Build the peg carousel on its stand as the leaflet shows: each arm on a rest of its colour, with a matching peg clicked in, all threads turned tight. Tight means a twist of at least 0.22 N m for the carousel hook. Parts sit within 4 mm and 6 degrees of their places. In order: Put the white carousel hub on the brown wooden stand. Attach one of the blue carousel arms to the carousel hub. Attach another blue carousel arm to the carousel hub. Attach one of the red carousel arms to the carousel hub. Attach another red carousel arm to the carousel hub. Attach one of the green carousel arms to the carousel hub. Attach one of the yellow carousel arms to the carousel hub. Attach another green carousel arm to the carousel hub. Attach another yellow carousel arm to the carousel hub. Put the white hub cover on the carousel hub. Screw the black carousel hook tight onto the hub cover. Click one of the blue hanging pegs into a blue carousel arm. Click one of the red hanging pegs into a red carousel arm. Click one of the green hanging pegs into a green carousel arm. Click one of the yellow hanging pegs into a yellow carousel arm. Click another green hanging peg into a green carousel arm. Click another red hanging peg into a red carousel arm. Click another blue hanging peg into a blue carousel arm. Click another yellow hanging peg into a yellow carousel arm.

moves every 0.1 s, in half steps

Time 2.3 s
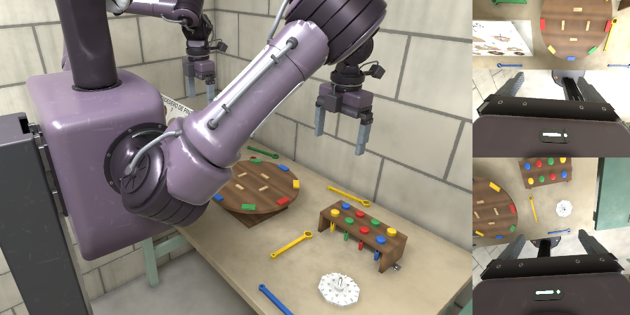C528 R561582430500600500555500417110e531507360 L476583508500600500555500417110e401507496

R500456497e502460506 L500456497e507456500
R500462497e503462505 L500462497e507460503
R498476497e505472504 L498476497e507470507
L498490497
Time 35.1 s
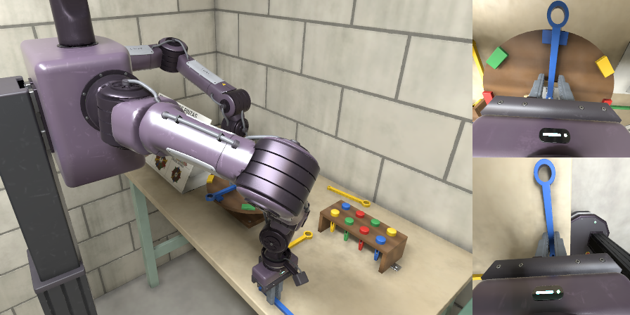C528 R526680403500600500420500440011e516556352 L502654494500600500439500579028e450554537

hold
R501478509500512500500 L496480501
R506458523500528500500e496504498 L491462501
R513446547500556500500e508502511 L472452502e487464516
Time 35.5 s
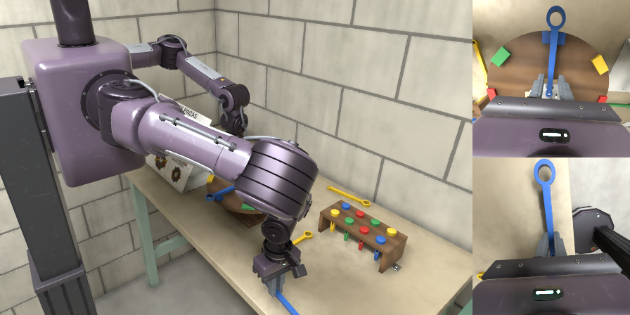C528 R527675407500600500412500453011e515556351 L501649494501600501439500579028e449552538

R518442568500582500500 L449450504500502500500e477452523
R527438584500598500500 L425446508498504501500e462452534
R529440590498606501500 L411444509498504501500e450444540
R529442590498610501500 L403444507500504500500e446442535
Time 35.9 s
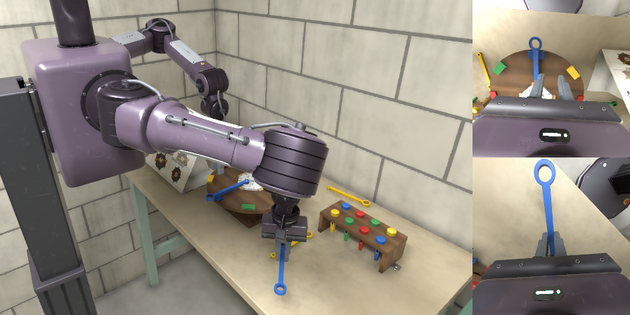C528 R533663425500600500403500526011e521555360 L484638495501600500441500581028e440541545

R527442588500610500500 L401446508500504500500e441454534
R525446588502610499500 L405454508501504502500
R521452590499610498500e526496579 L416464505501504502500e448468524
R517458591500608500500e522498584 L436480503e461468515
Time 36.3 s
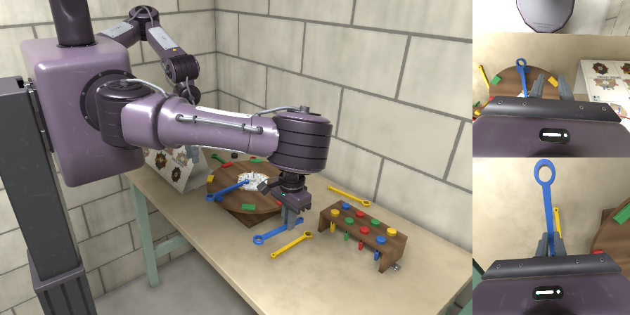C528 R539652445500600500454500589011e527555375 L466629497501600501444500583028e428532552

R514460590500610500500e517498583 L456494504498502501500e474484508
R509466589500610500500e513488588 L477498502e488494504
R503470591500610500500e509470596
R497474590500610500500e500464598
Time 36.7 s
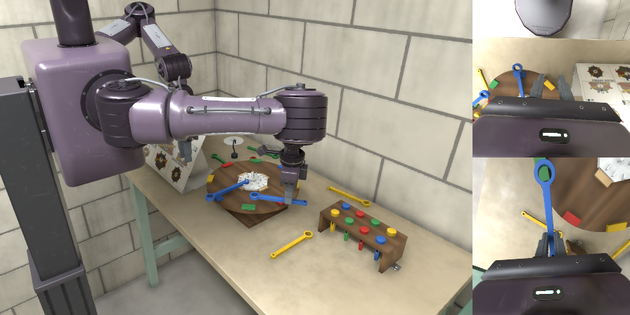C528 R541645465500600500535500594011e530551394 L462629497501600500444500583028e424529553

R493478588502610499500e492472596 Le502500499
R489484588502608499500e487484592
R483488590500608500500e478498598
R477494589500610500500e473502597 L499498498
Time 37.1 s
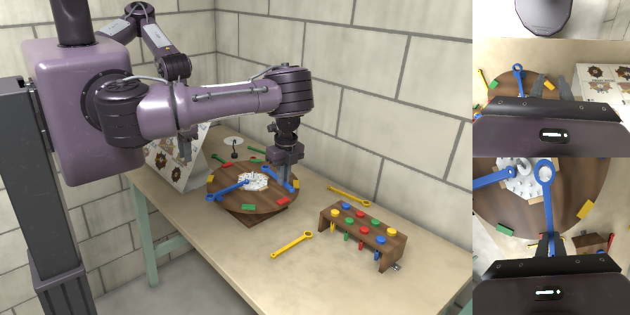C528 R538643485500600500593500538011e527547414 L462629497501600500444500583028e424529553

R474500589500610500500e464508596
R474502589502610499500e459518592
R474502589502608499500e452528592 Le498504501
R475504583502602499500e443522593
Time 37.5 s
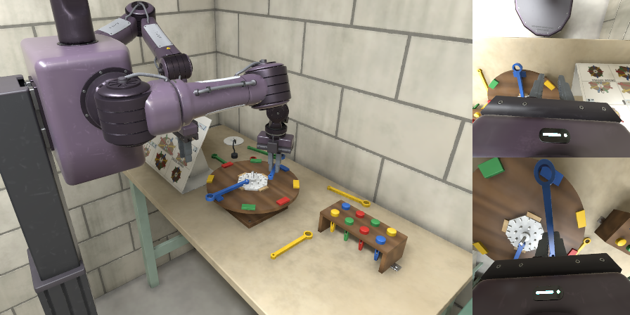C528 R533644505500600500591500458011e519550434 L462629498500600500444500583028e424528553

R477510572500592500500
R483508556502570499500
R486516532502546499500
R496514512502522499500
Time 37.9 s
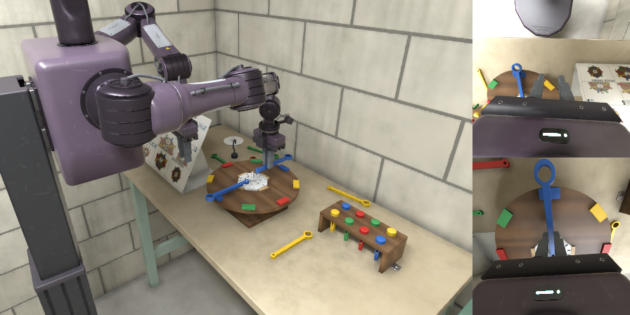C528 R530647516500600500562500422011e507556448 L461629498501600500444501583028e424529553

R500510500
R498508494
R498504494
R498500494
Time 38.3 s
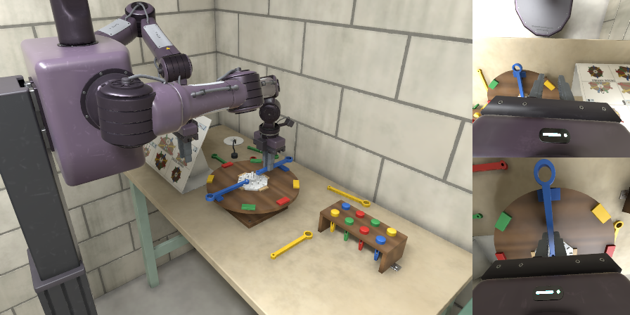C528 R530650517500600500562500421011e505558450 L462629498501600500444500583028e424529553

hold
R498496494500502500500
hold
hold
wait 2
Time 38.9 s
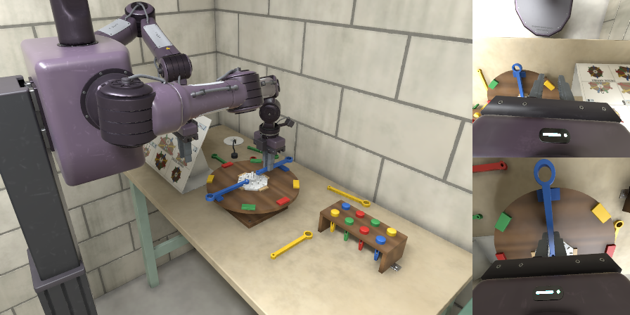C528 R530650516500600500561500421011e505558450 L462629498501600500444500583028e424529553

R497498492
R498496490 L501498494
L503498493
hold
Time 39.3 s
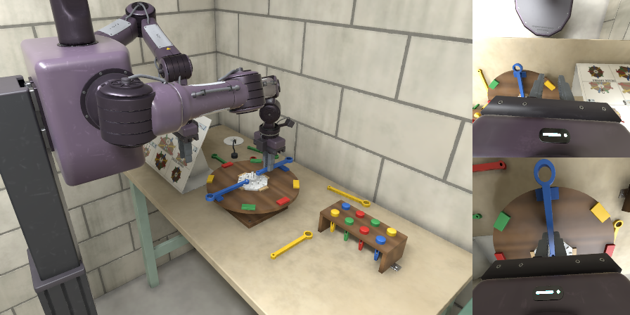C528 R530650516500600500561500421011e506558449 L462629497501600500444500583028e425529553

hold
L498496497
hold
R497498495
R498498494
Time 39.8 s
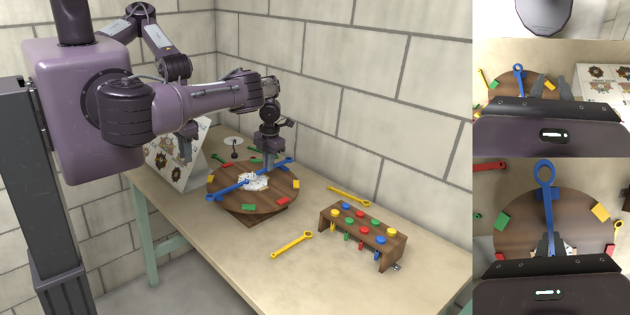C528 R530650516500600500561500421011e506558449 L462629497501600500444501583028e425529553

hold
hold
hold
R499498496
R500500497501498502500
